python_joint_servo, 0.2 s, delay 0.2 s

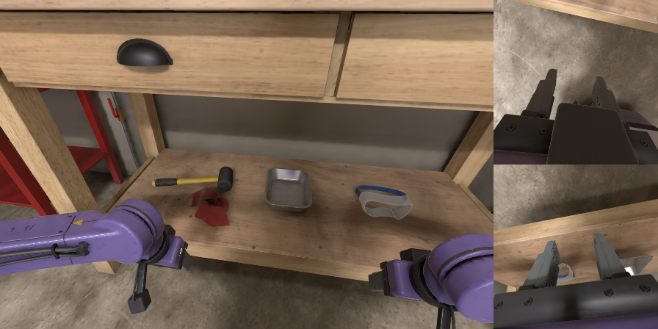R joints 154 67 42 143 -66 -84 93, 404 -213 403, 43 1 -90, -2 100 1, 49. L joints 140 72 49 142 -68 -90 96, 399 229 364, 34 1 -94, 2 -100 0, 52. Torso joints 103. Base. Head 10 35. Camera 137 15 836, 81 14 -57, 18 -98 0
right.servo_j([2.687, 1.167, 0.738, 2.496, -1.146, -1.472, 1.628])
right.gripper.move(0.049)
left.servo_j([2.435, 1.252, 0.857, 2.482, -1.190, -1.577, 1.673])
left.gripper.move(0.052)
torso.move(0.103)
base.move(0.000, 0.000, 0.000)
head.move(0.176, 0.609)

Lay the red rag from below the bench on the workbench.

right.servo_j([2.689, 1.169, 0.738, 2.498, -1.146, -1.473, 1.630])
left.servo_j([2.436, 1.254, 0.858, 2.484, -1.190, -1.579, 1.675])
base.move(0.040, 0.000, 0.000)
